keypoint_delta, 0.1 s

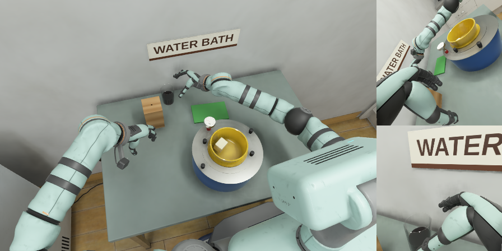R -31 767 657, -73 68 -7, -21 -13 97, 81, tips 13 -8 104, 18 87 105, 3 87 105. L -128 669 337, 0 100 0, -68 0 -73, 56, tips 12 -5 105, 18 -73 105, 3 -73 105. Base. Camera 870, 1 85 52, 100 -1 0

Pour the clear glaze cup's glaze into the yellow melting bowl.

R484518499499499508502501494t500504500i500494500m500495500 L500500500503500504497500497t500500500i500500500m500500500 B500500500
